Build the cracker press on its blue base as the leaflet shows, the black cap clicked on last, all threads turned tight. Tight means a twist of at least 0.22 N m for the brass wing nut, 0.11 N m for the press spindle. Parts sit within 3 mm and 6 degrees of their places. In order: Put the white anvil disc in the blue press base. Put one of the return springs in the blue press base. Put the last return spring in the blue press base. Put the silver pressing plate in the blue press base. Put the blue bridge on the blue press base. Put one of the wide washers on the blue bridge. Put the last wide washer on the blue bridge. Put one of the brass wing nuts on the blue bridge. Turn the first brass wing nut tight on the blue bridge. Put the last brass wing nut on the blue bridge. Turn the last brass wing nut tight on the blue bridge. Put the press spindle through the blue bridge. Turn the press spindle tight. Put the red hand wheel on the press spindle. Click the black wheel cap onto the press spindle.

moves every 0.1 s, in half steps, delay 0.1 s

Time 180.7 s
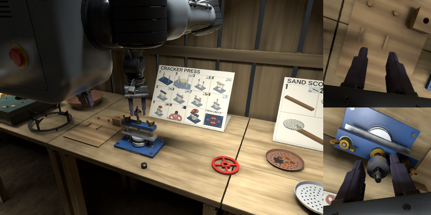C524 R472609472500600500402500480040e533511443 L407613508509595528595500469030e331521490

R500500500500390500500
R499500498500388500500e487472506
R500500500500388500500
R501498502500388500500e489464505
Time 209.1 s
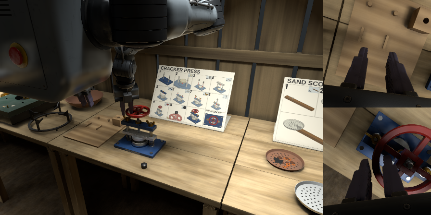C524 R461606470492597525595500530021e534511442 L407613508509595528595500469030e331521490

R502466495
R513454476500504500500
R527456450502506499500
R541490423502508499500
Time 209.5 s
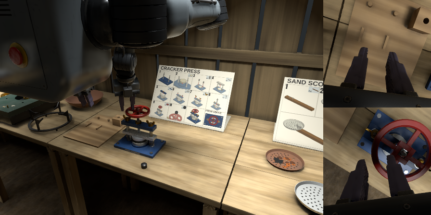C524 R463598466492597525596501528038e536507441 L407612508509595528595500469030e331521490

R549530406500512500500
R552550398500512500500
R549554402502512499500e538542464
R541572419500510500500e535558457
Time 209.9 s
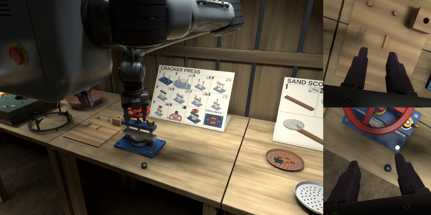C524 R474604445494596526598500520054e546510434 L407612508509595528595500469030e331521490

R531594439500506500500e535578448
R519610465500504500500e526584446
R507612486e514576454
R504596498e504558465
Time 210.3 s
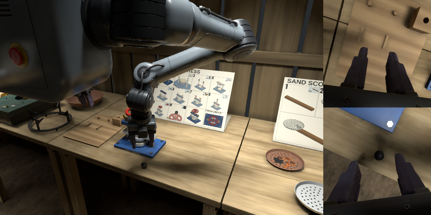C524 R480626434496596526599500515054e553526423 L407613508509595528595500469030e331521490

R501572502e503546470
R501544502e503536470
R498524501e505524478
Re503512488
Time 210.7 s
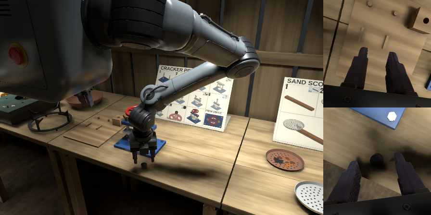C524 R480640434496596526599500515054e554537416 L407612508509595528595500469030e331521490

R501502502
hold
hold
R497508504500500500490
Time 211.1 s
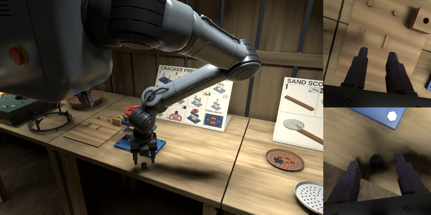C524 R480640434496596527599500515054e555539414 L407613508509595528595500469030e331521490

R496516506502500499500
R494522507
R498524505
R498518505
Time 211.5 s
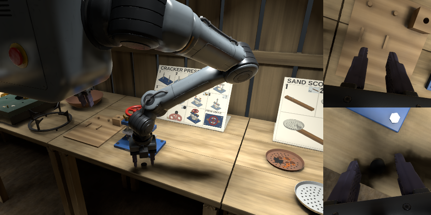C524 R480644435496596527599500515047e553541415 L407613508509595528595500469030e331521490

R500512504
hold
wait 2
R500500500500500500460
R500500500500500500460
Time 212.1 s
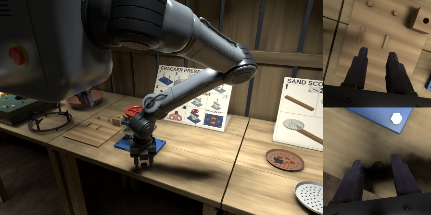C524 R480647436496596527599500515044e552542415 L407613508509595528595500469030e331521490

R500500500500500500460
hold
hold
R500500500500500500464
hold
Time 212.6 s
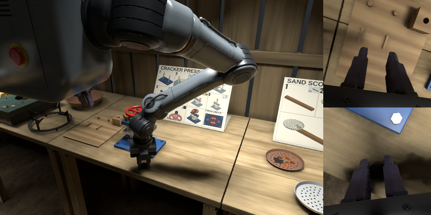C524 R480647436496596527599500515023e552542415 L407613508509595528595500469030e331521490

hold
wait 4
R500486500
R500466500
R501440502
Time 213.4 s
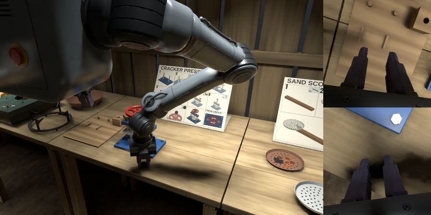C524 R479644436496596527599500515023e553541415 L407613508509595528595500469030e331521490

R500416500e508462516
R500400500e502452528
R501390502e494440540
R500390509e487430548
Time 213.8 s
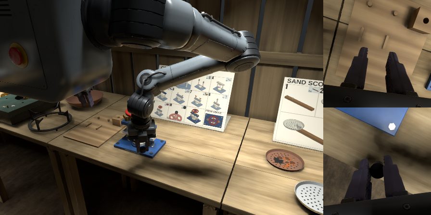C524 R479624436495596528599500516023e555533418 L407612508509595528595500469030e331521490

R497396521e481418553
R490410549e473400557
R485430576e471408547
R482448594e477438531
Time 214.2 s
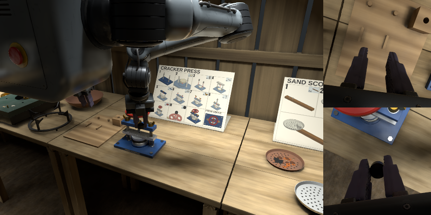C524 R478603444496596528599500515023e551515428 L407613508509595528595500469030e331521490

R481460602500498500500
R479466602
R480474598
R487496570
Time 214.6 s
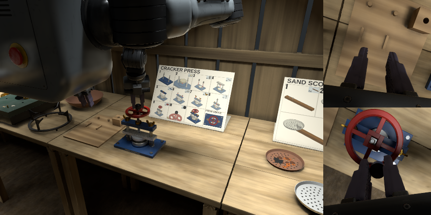C524 R473594466496596527599500516023e545505434 L407612508509595528595500469030e331521490

R493514541501498502500
R497520517
R498516505
R498510501
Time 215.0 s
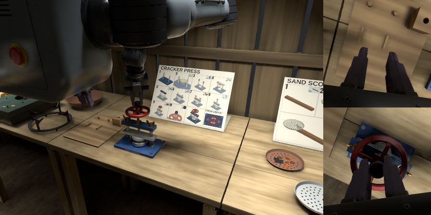C524 R472597474495596527599500517023e542506437 L407613508509595528595500469030e331521490

hold
hold
hold
R502502499499500498500
R502506499
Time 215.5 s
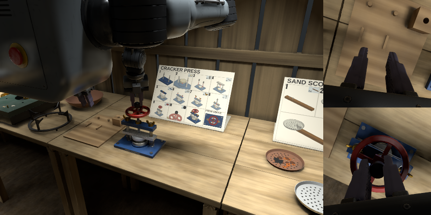C524 R472598474495596527599500517023e542507437 L407613508509595528595500469030e331521490

R500508500
R500510500
R500510500
R499510498
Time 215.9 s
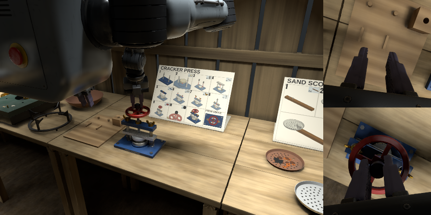C524 R472600474496596527599500517023e542508437 L407613508509595528595500469030e331521490

R500500500
hold
hold
hold
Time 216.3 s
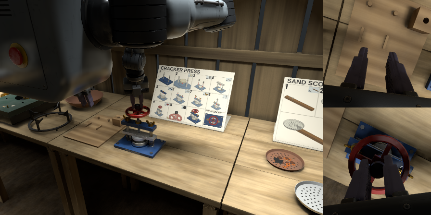C524 R472600474496596527599500517023e542508437 L407613508509595528595500469030e331521490

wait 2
R502500499
hold
R502502499
hold
R503502501
hold
R501500502
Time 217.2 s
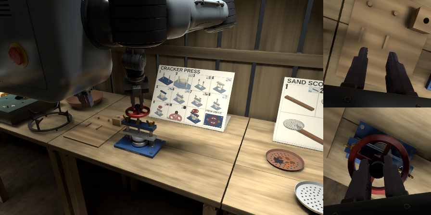C524 R472600474495596527599500517023e542508437 L407613508509595528595500469030e331521490

hold
R500500500
hold
R499500498
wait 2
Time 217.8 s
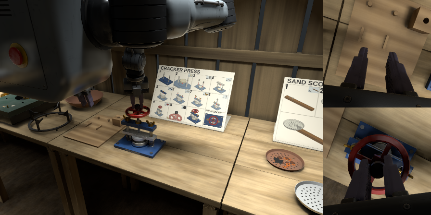C524 R472600474496596527599500517023e542508437 L407613508509595528595500469030e331521490

R500500500
R501500502
hold
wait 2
R500504500
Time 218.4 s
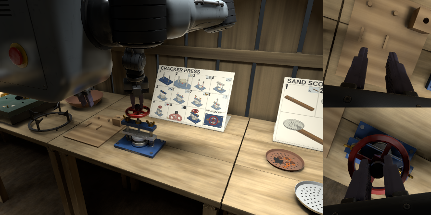C524 R472600474496596527599500517023e542508437 L407613508509595528595500469030e331521490

R500508500
R500508500
R500508500
hold
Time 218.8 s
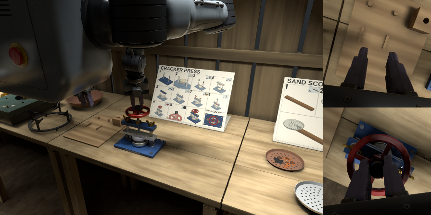C524 R472601474496596527599500517023e542509437 L407613508509595528595500469030e331521490

R500500500
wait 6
R500504500
R500506500
R502510499
R502512499
R502512499
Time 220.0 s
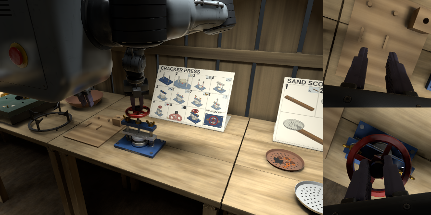C524 R472602474496596527599500517023e542510437 L407612508509595528595500469030e331521490

hold
hold
R502508499
R502504499
R503500501
R503498501
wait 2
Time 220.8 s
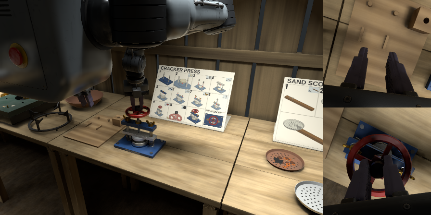C524 R472602474495596527598500517023e542510437 L407612508509595528595500469030e331521490

R500500500
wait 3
R502500499500500500517
hold
hold
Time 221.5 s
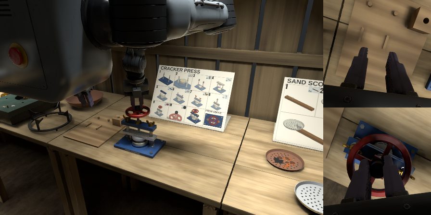C524 R472602474495596527598500517023e542510437 L407612508509595528595500469030e331521490

R500500500
hold
hold
hold
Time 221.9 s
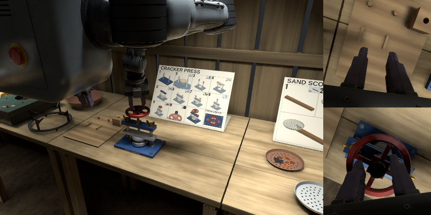C524 R472602474495596527599500517040e542510437 L407613508509595528595500469030e331521490

hold
R500484500
R504466500500502500500
R523450492500506500500
R543448482499514498500e527444477
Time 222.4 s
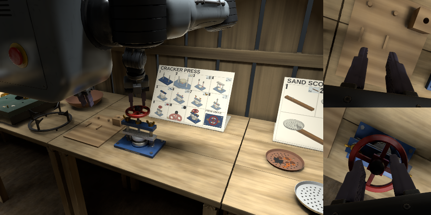C524 R473597474495596527599500516040e542508437 L407612508509595528595500469030e331521490

R572478471499522498500e541452461
R594514460498530501500e559488442
R603532456498534501500e564510430
R603536456499532498500
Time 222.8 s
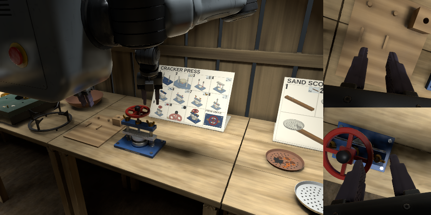C524 R490594467501596527600500497040e552500428 L407613508509595528595500469030e331521490

R603536456499532498500
R604536458500532500500
R604538458502532499500
R601538457501532497500
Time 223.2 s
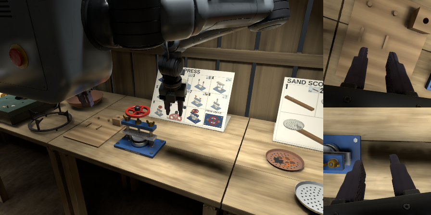C524 R514602457508596526596500472040e566505409 L407612508509595528595500469030e331521490

R599534458502532499500
R594532460504530498500
R575526467504524498500
R553518477502518499500
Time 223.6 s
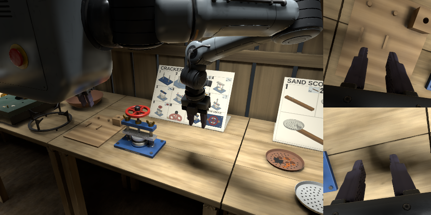C524 R535610448515596525587499450040e573509388 L407613508509595528595500469030e331521490

R536512488502512499500
R519506493
R507502497500502500500
hold
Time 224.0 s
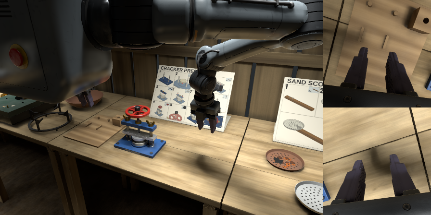C524 R542612446517595525583500444040e575511380 L407613508509595528595500469030e331521490

hold
hold
hold
hold
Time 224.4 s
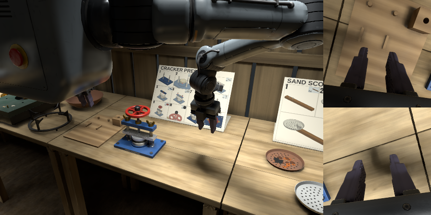C524 R542612446517596524583500444040e575511380 L407613508509595528595500469030e331521490

hold
hold
hold
hold
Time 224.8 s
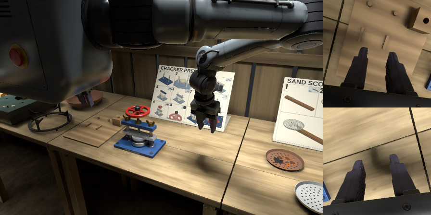C524 R542612446517596524583500444040e575511380 L407613508509595528595500469030e331521490

done
